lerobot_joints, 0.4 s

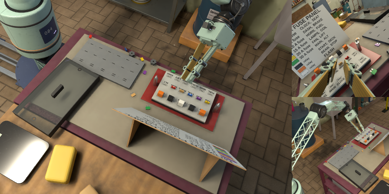R joints -11 60 59 -52 89 -13, 983 -84 959, -14 -82 -55, -67 48 -56, 26. Torso joints 26. Base. Camera 1022 -716 1800, -16 47 -87, 89 44 8
{"j1.pos": -11.1, "j2.pos": 60.3, "j3.pos": 59.2, "j4.pos": -51.6, "j5.pos": 89.1, "j6.pos": -12.6, "grip.pos": 15, "t1.pos": 26.3, "forward.pos": 0.0, "left.pos": 0.0, "turn_left.pos": 0.0}

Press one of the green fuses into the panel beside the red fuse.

{"j1.pos": -7.8, "j2.pos": 55.4, "j3.pos": 61.0, "j4.pos": -34.5, "j5.pos": 83.8, "j6.pos": 14.0, "grip.pos": 15, "t1.pos": 26.3, "forward.pos": 0.1, "left.pos": 0.0, "turn_left.pos": 0.0}
